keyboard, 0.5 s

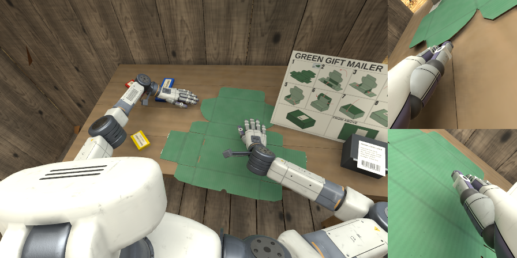R 150 733 456, 0 96 29, 15 -29 95, 30, tips 55 104 74, 27 144 97, 4 153 102, -18 148 95, -40 123 85. L -152 759 709, 25 97 0, -97 25 2, 30, tips 55 -104 74, 27 -144 97, 4 -153 102, -18 -145 97, -40 -122 86. Base. Camera 1533, -8 80 60, 100 10 0

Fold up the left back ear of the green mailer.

R> a5 f29 s30 k1 q3 l2 x1 L> d6 f8 s2 x1
